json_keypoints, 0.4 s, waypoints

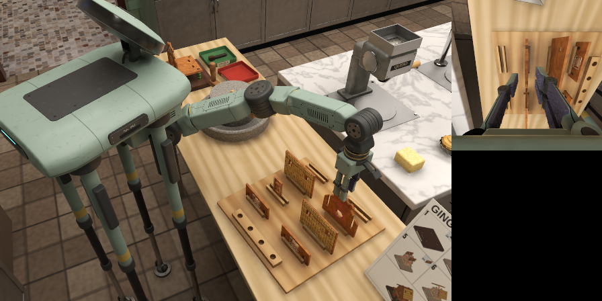R 380 -621 183, 0 0 -100, -96 27 0, 33. Base. Camera -361 -884 1045, 51 52 -69, 68 -73 -5
{"arm": {"points": [380.1, -620.9, 303.4, 405.4, -627.7, 183.4, 354.6, -613.6, 183.4]}, "base": [0.0, 0.0, 0.000]}

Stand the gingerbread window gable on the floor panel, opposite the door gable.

{"arm": {"points": [380.2, -621.2, 249.8, 405.5, -628.4, 129.8, 354.7, -614.3, 129.8]}}
